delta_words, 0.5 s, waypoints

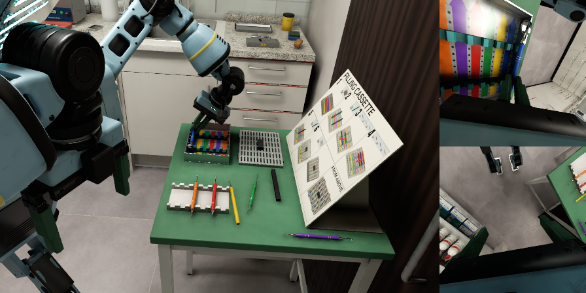R -158 335 327, 0 100 0, 48 0 88, 110. L -53 576 953, -54 84 3, -84 -54 4, 9. Base. Camera 629, 3 56 83, 100 -5 0

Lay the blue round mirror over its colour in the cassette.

R right 0 L down 14 away 2 tipright 1 close 8 B500500500
